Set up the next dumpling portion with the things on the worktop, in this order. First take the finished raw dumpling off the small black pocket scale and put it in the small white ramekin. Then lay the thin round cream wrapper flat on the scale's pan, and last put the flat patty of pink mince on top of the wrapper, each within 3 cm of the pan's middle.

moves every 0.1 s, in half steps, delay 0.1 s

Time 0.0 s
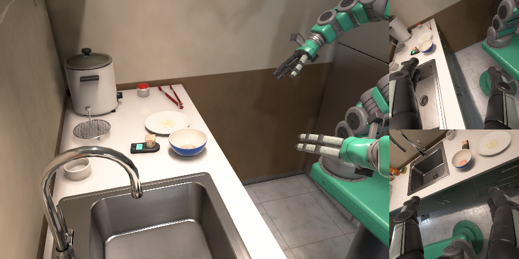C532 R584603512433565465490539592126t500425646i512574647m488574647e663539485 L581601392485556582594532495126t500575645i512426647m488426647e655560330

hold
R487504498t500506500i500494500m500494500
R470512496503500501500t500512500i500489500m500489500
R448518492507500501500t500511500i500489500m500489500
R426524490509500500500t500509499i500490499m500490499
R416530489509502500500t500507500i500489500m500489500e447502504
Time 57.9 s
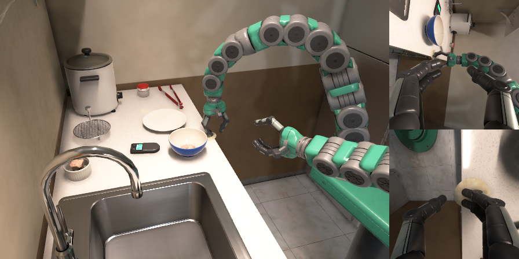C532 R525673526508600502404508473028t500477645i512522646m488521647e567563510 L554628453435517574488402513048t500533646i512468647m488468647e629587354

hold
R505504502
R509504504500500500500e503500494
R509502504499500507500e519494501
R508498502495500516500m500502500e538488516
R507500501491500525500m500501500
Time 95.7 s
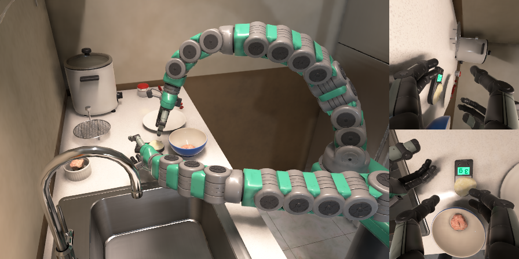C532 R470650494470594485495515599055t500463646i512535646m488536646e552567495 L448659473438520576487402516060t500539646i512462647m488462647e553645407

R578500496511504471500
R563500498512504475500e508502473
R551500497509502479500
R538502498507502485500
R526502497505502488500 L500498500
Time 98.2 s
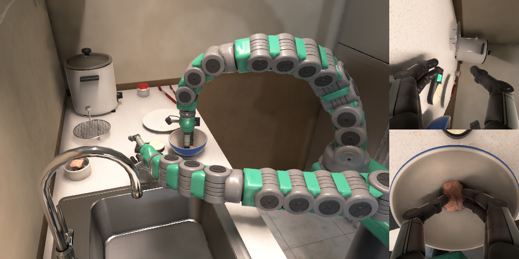C532 R496671493500600500503500600021t500483641i512520644m488522644e552574484 L448659473438520576487402516060t500539646i512462647m488462647e553644407

Rt500511497i500489498m500487497
Rt500506499i500493499m500491498
Rt500503501i500496500m500494499
Rt500502501i500497500m500495500
Rt500500501i500499500m500497500
Rt500496502i500502502m500500501
Rt500493502i500505502m500502501
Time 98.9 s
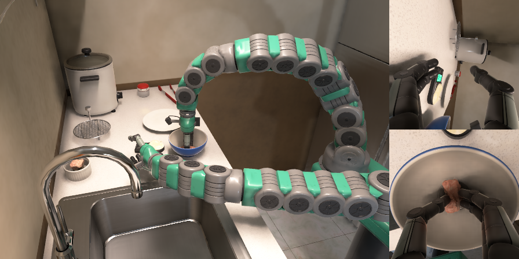C532 R496671493500600500503500600015t500485644i512516645m488518646e552574484 L448659473438520576487402516060t500539646i512462647m488462647e553644407

Rt500494502m500502501
Rt500495501i500504500
Ri500503501
Rt500497501m500501501
Rt500500501i500500501
R502500499t500503499i500498499m500498499
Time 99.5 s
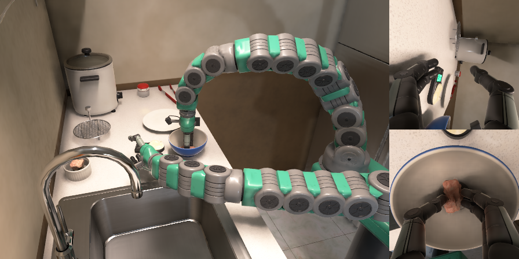C532 R496671493500600500503500600025t500478645i512520647m488520647e552574484 L448659473438520576487402516060t500539646i512462647m488462647e553644407

R502498499t500506499i500496499m500495499
R500494500t500506498
R500486500i500497499
R500478500t500504499i500497500m500495499
R500470500i500497499
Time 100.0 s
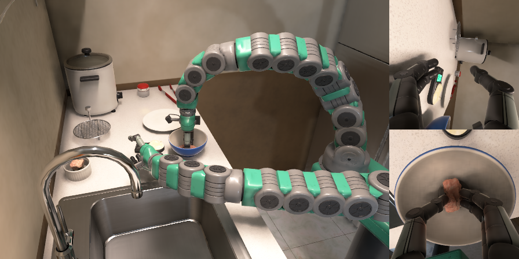C532 R496669493500600500503500600019t500482645i512518646m488518647e553573484 L448659473438520576487402516060t500539646i512462647m488462647e553644407

R498460501
R497448499t500504499i500497499
R496436500
R480438504499500503500m500496499
R452454508500500509500t500504499
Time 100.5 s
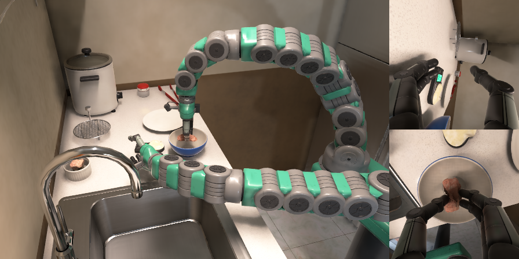C532 R496657493500600500503500600017t500483645i512516646m488517646e555567485 L448659473438520576487402516060t500539646i512462647m488462647e553644407

R423474510499502514500
R406494512499502519500
R404508512500502521500m500496499
R413522511500502521500t500504499i500497500
R432536510501500518500e476542515
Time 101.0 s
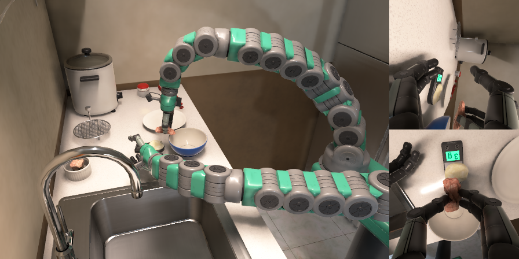C532 R473652496486599501505500600016t500483645i512516646m488516646e546572493 L448659473438520576487402516060t500539646i512462647m488462647e553644407

R455548504500500512500m500496499e480542509
R474554503t500504499m500495499e484534504
R488548502i500497499e492524498 L500500500
R496538500
R500528500t500505498
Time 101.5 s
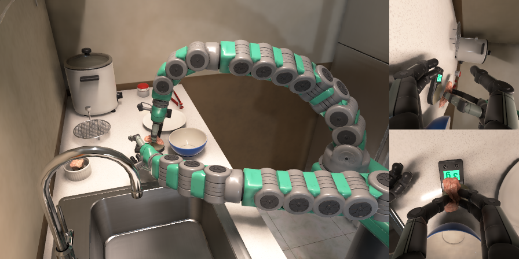C532 R464664498480598501505501600014t500484645i512515646m488516647e540582496 L448659473438520576487402516060t500539646i512462647m488462647e553644407

R500518500
hold
Rt500504499
hold
hold
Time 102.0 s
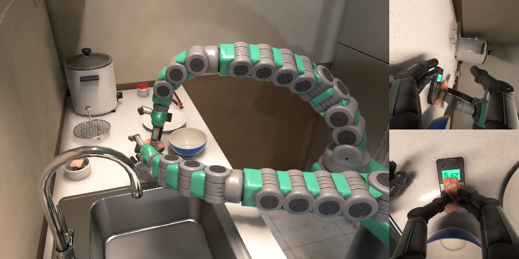C532 R464667498480598501505501600013t500485645i512515646m488515647e540584495 L448659473438520576487402516060t500539646i512462647m488462647e553645407

R502504499t500503499
R502506499t500500499i500500499m500499499
R500504500t500492501i500507501m500506500
Rt500485501i500515501m500514500
Rt500483500i500516501m500516500
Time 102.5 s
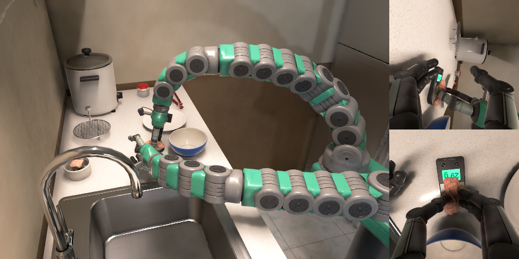C532 R464668497480598501505500600020t500480645i512518646m488518646e540584495 L448659473438520576487402516060t500539646i512462647m488462647e553645407

Rt500490500i500510500m500511500
Rm500505500
Rt500499500i500503500m500502500 L502500499
R500492500t500496500i500505500m500504500 L508496493499498498500e512456514
R500484500 L518488488e523434517
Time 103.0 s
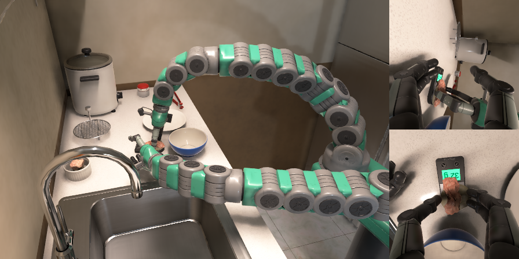C532 R464667498480598501505500600047t500467645i512531647m488531647e540584495 L448659473438520576487402516060t500539646i512462647m488462647e553644407

R500478500 L531482485497498499500
R502472499 L540478481496498497500
R504464500 L548478479495498496500
R509456500501500502500 L554470473495498496500
R512452498 L559468470495498496500
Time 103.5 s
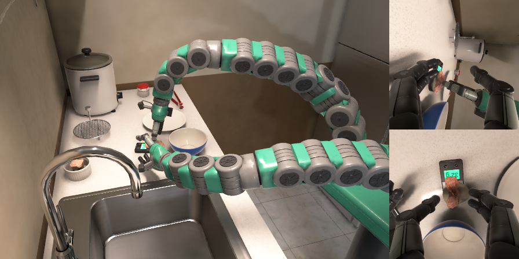C532 R465660497479598501505500600053t500464645i512535647m488535646e541580495 L458654467436521574486402516060t500539646i512462647m488462647e562624408

R519454497501500506500 L559470470493498495500e549424469
R526460497501500515500 L556472469493498495500e552440469
R531462499502500520500 L552472469495498496500e549446464
R538456498503500521500 L558470468495496496500
R544450497504500523500 L565466465495496496500
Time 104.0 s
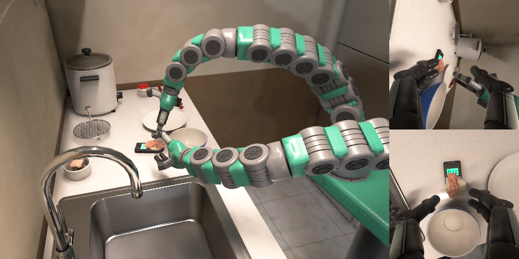C532 R471648497467594501505501600054t500464645i512535647m488535646e553568489 L474646458434525571482403518060t500539646i512462647m488462647e576606399

R542452498503502521500 L564466463495498496500
R538460498503502519500 L560466465494498497500
R529468498503500514500 L551472468494498497500
R522480499502500508500 L543476474495500496500
R513488500501500506500 L532482480
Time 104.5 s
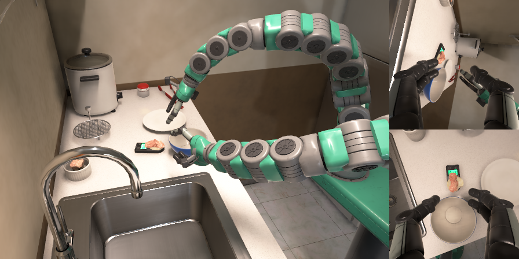C532 R480637497452588502505500600054t500464645i512535647m488535646e572556481 L489638450432529568480404520060t500539646i512462647m488462647e590591384

R504496500501500502500 L522488486498500496500
R499500498 L510494490
hold
hold
hold
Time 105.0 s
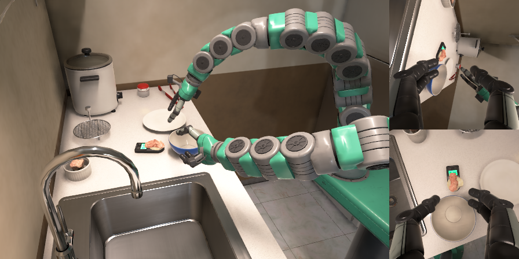C532 R482636496450587503505500600054t500464645i512535647m488535646e575555480 L494636447433531567478405522060t500539646i512462647m488462647e594586379

hold
hold
hold
hold
hold
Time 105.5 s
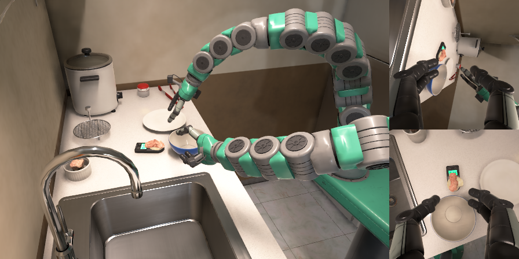C532 R482636496450587503505500600054t500464645i512535647m488535646e575555480 L494635447433531567478405522060t500539646i512462647m488462647e594586379

hold
hold
hold
hold
hold
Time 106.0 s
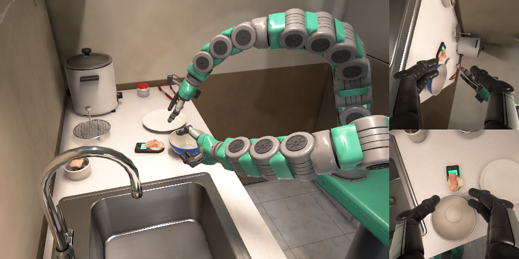C532 R482636496450587503505500600054t500464645i512535647m488535646e575555480 L494636447433531567478405522060t500539646i512462647m488462647e594586379

done
